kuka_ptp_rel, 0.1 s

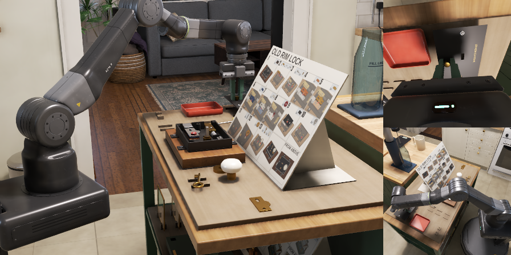R joints -6 58 40 0 82 -59, 755 13 68, -1 0 -100, 91 -41 -1, 15. Torso joints 365. Base. Camera -429 -1302 542, 57 76 -31, 80 -61 -2

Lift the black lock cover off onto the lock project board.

PTP_REL {A1 0.02, A2 0.41, A3 0.39, A4 0.00, A5 -0.80, A6 -0.01}
GRIP(0.0)
